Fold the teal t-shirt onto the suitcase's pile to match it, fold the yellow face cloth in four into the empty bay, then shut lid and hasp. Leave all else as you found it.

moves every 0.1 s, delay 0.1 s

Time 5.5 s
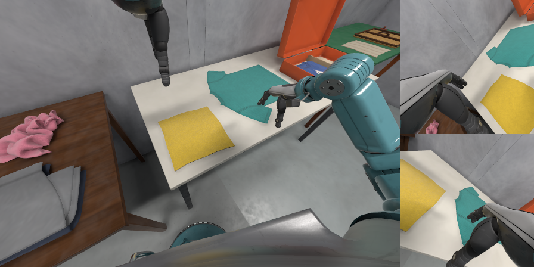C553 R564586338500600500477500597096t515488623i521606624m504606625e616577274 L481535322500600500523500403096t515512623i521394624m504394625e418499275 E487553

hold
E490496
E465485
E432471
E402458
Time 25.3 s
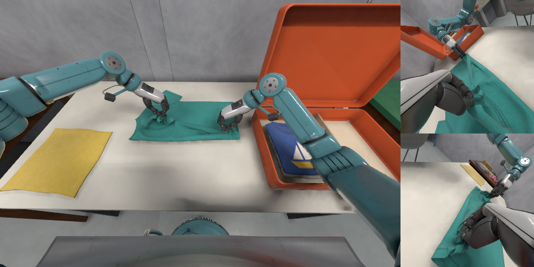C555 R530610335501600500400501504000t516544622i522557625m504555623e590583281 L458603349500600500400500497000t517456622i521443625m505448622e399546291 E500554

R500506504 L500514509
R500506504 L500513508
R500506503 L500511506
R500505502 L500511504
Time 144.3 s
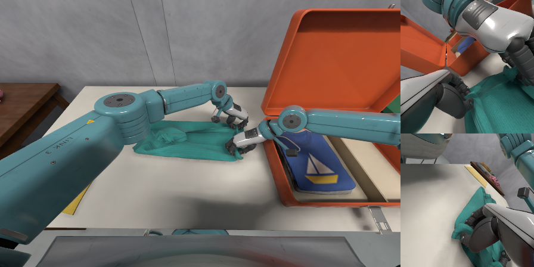C555 R538618311497600500400497506006t517542619i521562623m505564623e620547275 L540618342503600501400503493003t517456618i521439622m505437622e460555300 E500554

R498501500t499490503i500503501m500503501 L498501500t499512504i500496502m500496502
R498501500t499485504i500507502m500505502 L497501501t499517504i501492502m500494502
R498501500i500506502m500503502 Lt499514503i501494501m500497501
R498501500t499492502i501505502m500502502 L498500500t499510502i501495501
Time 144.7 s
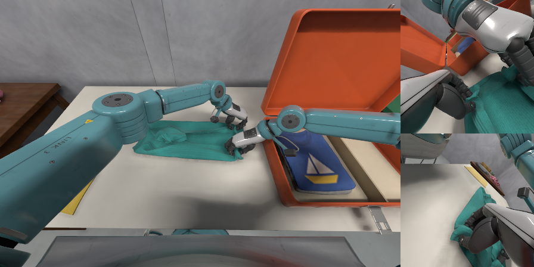C555 R537618311497600500400497506020t515530623i521564624m504567624e619547276 L539618342503600501400503493020t516469623i521435625m505433625e458555300 E500554

R498501500t500499501i501502501m500499501 L498501500t500503501i500500501m500502500
R498501500t500507499i500499500m500499500 L497501500t500495500i500502500m500501500
R497502500t501516496i500494498m500497498 Lt501487497i499507498m500503499
Rt502524492i499488496m500494497 L498501500t502478493i499513496m500506498
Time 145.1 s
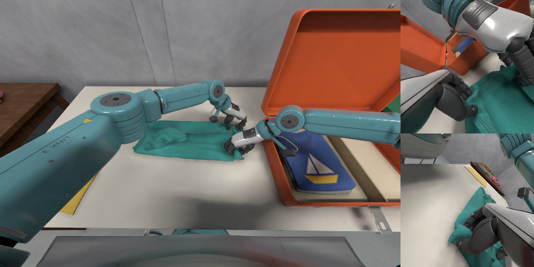C555 R537618311497600500400497506022t515528624i521565625m504566625e619547276 L538618342503600501400503493022t515471624i521434626m505434625e457555300 E500554

R498501500t503528489i499484494m500491497 L498501500t503471487i499519493m500510496
Rt504529485i499480492m500490496 L498501500t504472486i499519492m500511496
R498501500t504529484i499479491m500490496 L498501500t504473486i499520491m500509496
R498501500t505530483i500478491m500490496 L498500500t504472485i500522491m500509497
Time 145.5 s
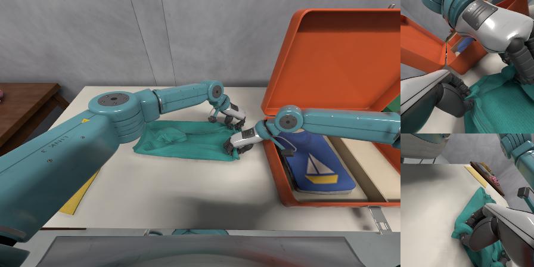C555 R536619311497600500400497506004t516541621i520560623m504561623e618547277 L537618342503600501400503493002t516457620i520440623m504440623e456555300 E500554

R498501500t505531483m501489496 L498500500t505471484i501523490m500509497
R498501500i504477490 L498501501t506471483i504524490m501510496
R497501500t506532482i504476490m501489496 L497501501t506470483i504525489m501511496
R497501500t506533481m500488495 Lt504470482i500526488
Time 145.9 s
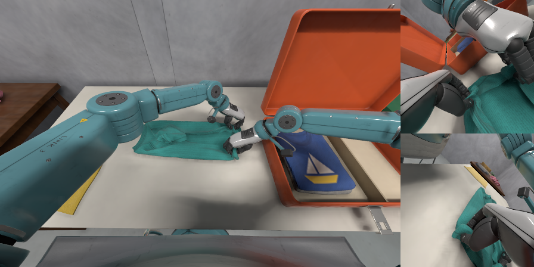C555 R535619311497600500400497506003t514541622i517559624m504560623e618547277 L537618342503600501400503493000t516456621i519440624m504442623e456555301 E500554

R497501500i501476489 L498501500t504469482m500511495
Rt505534481i500475489m500488495 L498501500t504468481i500527487m500512494
R498501500m501488495 L498501499t504468481
Ri500475488
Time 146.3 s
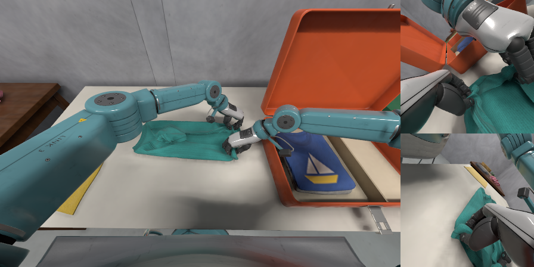C555 R534619311497600500400497506003t515541622i519559624m503559624e617547278 L536618342503600501400503493000t517456621i521440625m504442624e455555301 E500554

Rt505536480i499474487m501487494 L499501500
hold
Rm501486494
R500502500t505536479
hold
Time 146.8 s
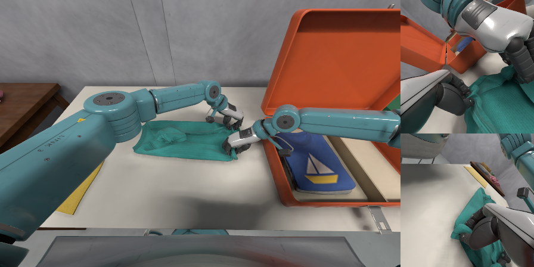C555 R534618311497600500400497506003t516540623i520558625m505559625e617547278 L535618342503600501400503493000t517456622i521440625m504443624e454555301 E500554

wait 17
R499499500 L499497500
R498495500 L497494500500501499500
R496492500 L496491501
R496490500500501499500 L496489501500500499500
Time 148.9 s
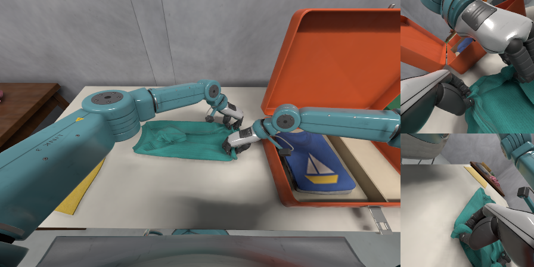C555 R533617311497600500400497506003t516540623i520559625m505558625e617547278 L535617342504600501400504494000t517456622i521440625m504443624e453555301 E500554

R496488500 L496488500500500499500m501511495
R495487501500501499500 L495488500
R493487501499501499500 L494487501500501498500t503467480
R492486501 L493486501
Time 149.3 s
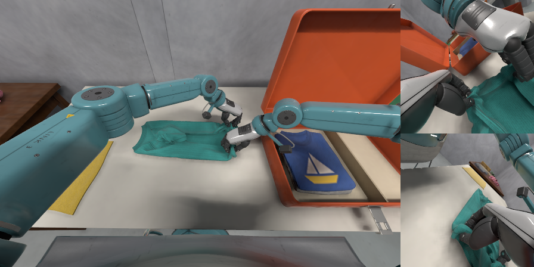C555 R532613311498600500400498507003t516540623i520559625m505558625e617544279 L533612342505600501400505494000t517456622i521441625m504444624e449553302 E500554

R491485500500501499500 L491485501500500498500e487490504
R490485500500501499500e493489508 L490485501
R488484501500501499500 L488484500499501498500
R487483501500501499500 L487484500
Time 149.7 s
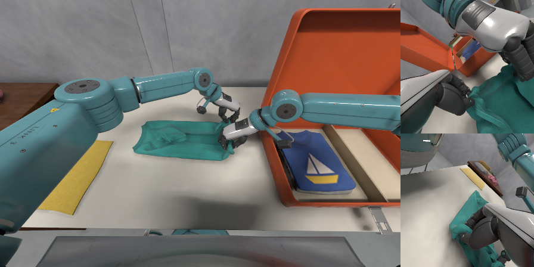C555 R528606311500600499400500509003t516540623i520559625m505558625e615541282 L529606342508600501400508494000t517456622i521440625m504445624e443549303 E500554

R486483501500501499500 L486484501500501498500
R484484501500501498500 L485483501500501498500
R482484501 L482483501500500498500
R481484501499501499500 L481484502500500498500
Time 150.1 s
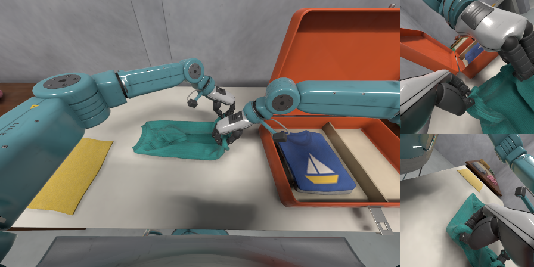C555 R522599312502600499401502510003t516540623i520559625m505558625e610537286 L524599343510599501401510496000t518456622i521440625m504445624e436547304 E500554

R480484502499502499500t505537479 L480485502500501498500
R478484502 L479485501500501498500
R477485501500501498500 L477485501500501498500i498528487
R476486501500501498500i500473487e477486513 L475486502499501498500e479494496
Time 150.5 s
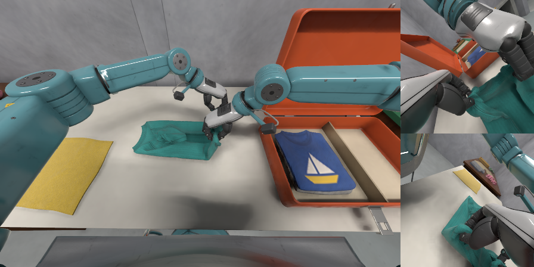C555 R512592312504600498401504512003t516540623i520559625m505558625e601532292 L514591343514599501401514497000t518456622i521440625m504445624e425544302 E500554

R474487502500502499500t505537478 L474488502499501498500
R473488502500502499500m500486493 L474489502500501498500t503466480m501511495
R473490502 L473491502500501498500
R472492502500501499500 L472492502500500498500i497528486
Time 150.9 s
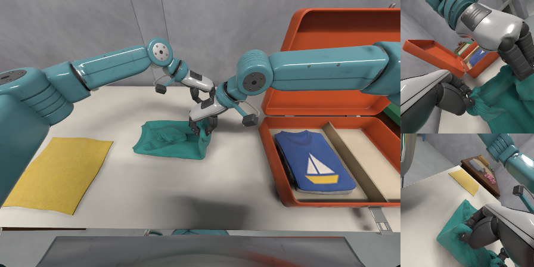C555 R503587313506600498401506514003t516540623i520559625m506558625e593528296 L505586344517599501401517498000t518457622i522441625m504445624e418543301 E500554

R472493502500501498500 L471494502499500498500t503465479m500511494
R471494502500502498500e470490508 L471494502500501497500
R471496501 L471497502500501497500i497529486
R471498501500501499500 L471498501500501498500t503466479i497530485e482500491
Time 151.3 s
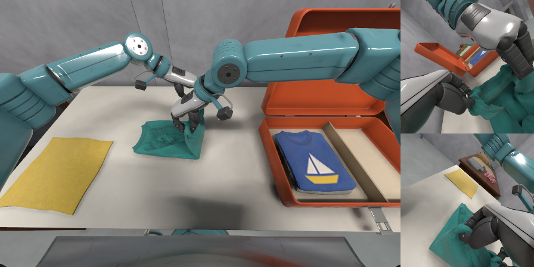C555 R489583314509600497402509516003t516540623i520558625m506558625e578524301 L491583345521598501402521499000t517454622i522440626m504452620e407545296 E500554

R471500502500501498500 L471500502499501498500m501503499e484500491
R471501502500502498500 L472501502500501498500t505470481
R473503502 L473504502500501498500
R474505502500501499500 L474505502500501498500
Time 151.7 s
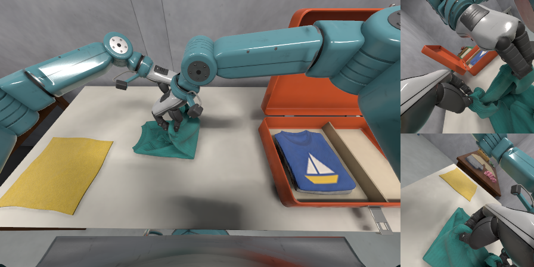C555 R477584314511599496402512518003t516540623i520558625m506558625e565524303 L479583346524597500403524500000t516451621i522439626m505453620e400546292 E500554

R474506502500501499500 L474507502500500498500
R475507501500502499500 L475508502500500498500
R476509501500502499500 L476509501500501498500
R478510502500501499500e476514499 L478510502500501498500
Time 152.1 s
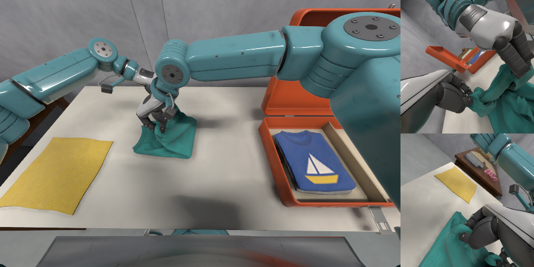C555 R468586315513599496403513520003t516540623i520558625m506558625e556526303 L470586346527596500404527500000t516451621i522439626m505453620e397548289 E500554

R479511502500501499500e477520499 L479512502499501498500
R481511501501501499500e479522498 L481512501
R482512501501501499500e480521497 L482512501500500498500
R484513501500501499500e480519496 L484513501
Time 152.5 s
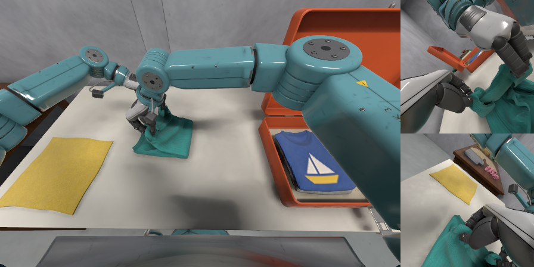C555 R458591316515599496404516522003t516540623i520558625m506558625e544535302 L460591347530595499405530501000t516451621i522439626m505453620e394552286 E500554

R485514501500501499500e482515495 L485515501500501498500
R486513501500501499500 L486513501
R488513500500501499500 L488513501500501499500
R490514500500501499500 L489513501500501499500
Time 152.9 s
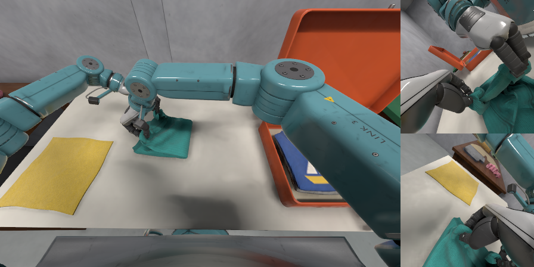C555 R452596316516598495404517523003t516540623i520558625m506558625e538540300 L454596347533594499406533502000t516451621i522439626m505453620e394554285 E500554

R491513501500501499500e487511495 L491514501500500498500
R492512501500501499500e487514495 L493513500500500498500
R493512501500501499500e490512495 L493512500
R494511500501501499500 L494511500500501499500
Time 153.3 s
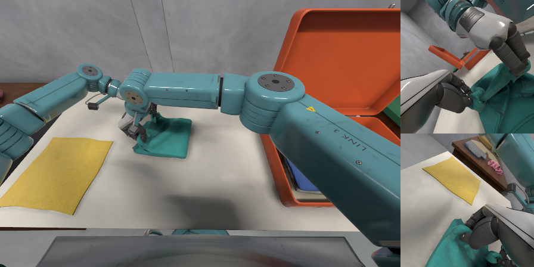C555 R448602316518598494405519524003t516540623i520558625m506558625e532544298 L450601348535594499406535503000t516451621i522439626m505453620e394557284 E500554

R495511500 L495511501
R496510500500501499500 L496510500500500499500
R497509501 L497509500500500499500e502501501
R497507500 L497507500
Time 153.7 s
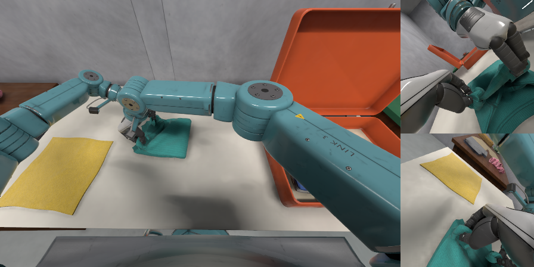C555 R446606316519598494405520526003t516540623i520558625m506558625e529547296 L448606348537593499407537503000t516451621i522439626m505453620e395559285 E500554

R498504500 L499504501
L500502500
hold
hold
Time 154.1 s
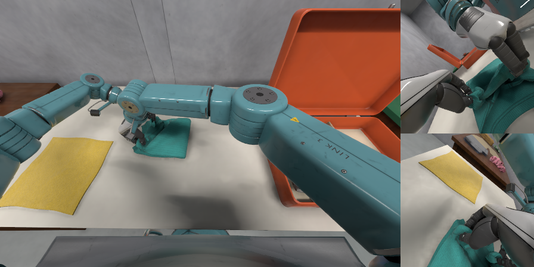C555 R445608317520598494406521526003t516540623i520558625m506558625e528548295 L447608348537593499407537503000t516451621i522439626m505453620e396559285 E500554

R500503500 L499502499
R499506501 L498505499
R498505501 L498505499
R498503500 L498504499t505471482
Rt503529486i500479491m498489495 L498502499t503479488i497526489m499500500
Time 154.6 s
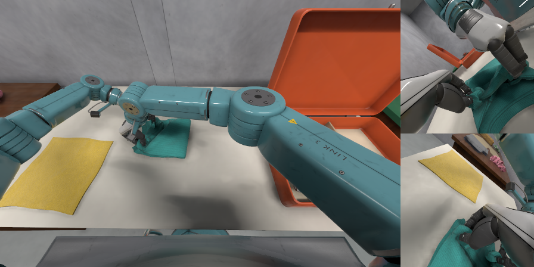C555 R445610317520598494406521526003t516540623i520558625m506558625e527549295 L447609347537593499407537503000t516451621i522439626m505453620e396560285 E500554

R499501500500500501500t501510496i500491497m498496498 L498502500t501498499i498513496m499494503
Rt500496501i502500500m499501500 L498501500t499513503i499503499m499488505
R499500501501500502500t501494501i504501500m500502500 Lt499514504
R498500500t500492501i503504500m500504500 L499500500t500518504i499500499m500485505
